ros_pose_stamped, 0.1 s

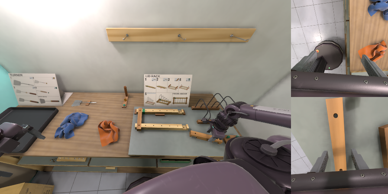R 218 -546 67, 0 0 -100, 78 -63 0, 56. L 398 325 326, 0 0 -100, 84 -54 0, 110. Base. Camera 128 -33 719, 65 -28 -70, -39 -92 0
right_pose: {position: {x: 0.2185, y: -0.5459, z: 0.0671}, orientation: {x: -0.901, y: -0.433, z: 0.001, w: 0.001}}
right_gripper: {position: 0.0561}
left_pose: {position: {x: 0.3979, y: 0.3254, z: 0.3264}, orientation: {x: -0.878, y: -0.479, z: 0.000, w: 0.000}}
left_gripper: {position: 0.1100}
base: {forward: 0.0000, left: 0.0000, turn_left: 0.000}

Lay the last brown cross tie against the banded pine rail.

right_pose: {position: {x: 0.2185, y: -0.5462, z: 0.0511}, orientation: {x: -0.901, y: -0.433, z: 0.001, w: 0.000}}
left_pose: {position: {x: 0.3979, y: 0.3251, z: 0.3265}, orientation: {x: -0.878, y: -0.479, z: 0.001, w: 0.000}}
base: {forward: 0.0001, left: 0.0000, turn_left: 0.000}
